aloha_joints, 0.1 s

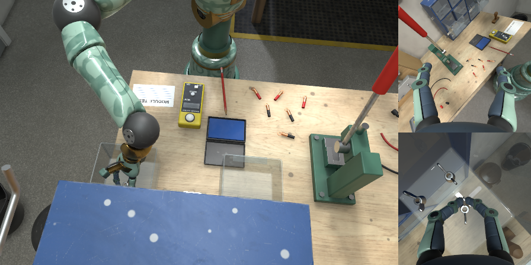R joints 55 88 -71 87 -122 72 4, 308 -556 126, 5 -50 -87, -100 -9 0, 1, tips 0 -7 96, 0 5 97. L joints 58 51 -20 124 -73 82 -127, 333 98 374, 20 -80 -56, -92 3 -38, 83, tips 0 50 96, 0 -49 97. Torso joints 499. Camera 557 -563 775, -33 31 -89, 64 77 3
[1.014, 0.896, -0.341, 2.156, -1.271, 1.424, -2.222, 1.00, 0.000, 0.050, 0.096, 0.000, -0.049, 0.097, 0.959, 1.542, -1.234, 1.525, -2.127, 1.249, 0.063, 0.01, 0.000, -0.007, 0.096, 0.000, 0.005, 0.097, 0.499]

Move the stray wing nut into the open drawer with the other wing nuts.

[1.014, 0.896, -0.341, 2.156, -1.271, 1.424, -2.222, 1.00, 0.000, 0.050, 0.096, 0.000, -0.049, 0.097, 0.959, 1.542, -1.234, 1.525, -2.127, 1.250, 0.063, 0.14, 0.000, -0.015, 0.096, 0.000, 0.013, 0.097, 0.499]
